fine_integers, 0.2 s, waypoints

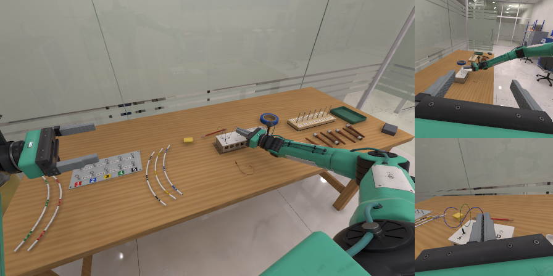R 715 -570 104, 94 33 -1, 33 -94 1, 3. L 577 22 366, -5 -100 -7, -99 6 -10, 110. Camera 130 -46 651, 68 -40 -61, -50 -86 0
71483,-56959,10365,-20545,-3647,-20309,261,57716,2163,36633,11701,-13611,12119,11000

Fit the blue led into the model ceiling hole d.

71523,-57109,9591,-20636,-2870,-20447,0,57713,2166,36632,11689,-13609,12136,11000
